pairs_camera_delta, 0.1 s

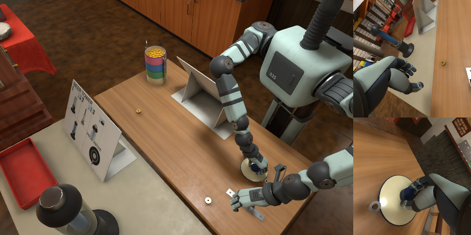R 354 224 1026, -2 63 77, 88 38 -29, 29, tips 13 16 104, 18 59 105, 3 57 105, -10 52 102. L 219 285 762, -4 63 77, 100 5 1, 31, tips 13 -18 104, 18 -61 105, 3 -60 105, -11 -61 102. Base. Camera 979, 2 -63 -77

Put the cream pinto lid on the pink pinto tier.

R: position x=+1 y=-9 z=-10 rotation rx=+0.1 ry=+0.0 rz=-0.1 grip=-15 thumb thumb_x=+1 thumb_y=+16 thumb_z=-3 index index_x=-1 index_y=-10 index_z=-2 middle middle_x=+1 middle_y=-5 middle_z=-1 ring ring_x=+0 ring_y=-1 ring_z=+0 | L: position x=+0 y=+0 z=+0 rotation rx=-0.1 ry=+0.0 rz=+0.0 grip=+1 thumb thumb_x=+0 thumb_y=+0 thumb_z=+0 index index_x=+0 index_y=+0 index_z=+0 middle middle_x=+0 middle_y=+0 middle_z=+0 | base forward=+0 left=+0 turn_left=+0.0
